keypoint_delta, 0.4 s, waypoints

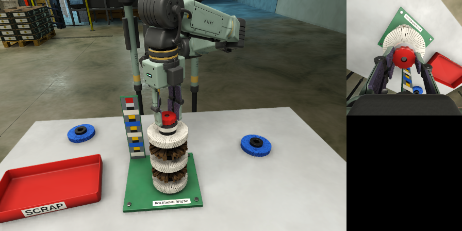R -24 297 464, 0 100 -1, -74 0 -67, 41. Base. Camera 563, -1 54 84, 100 3 0

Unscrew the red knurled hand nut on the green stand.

R500500500452500512549500489 B500500500
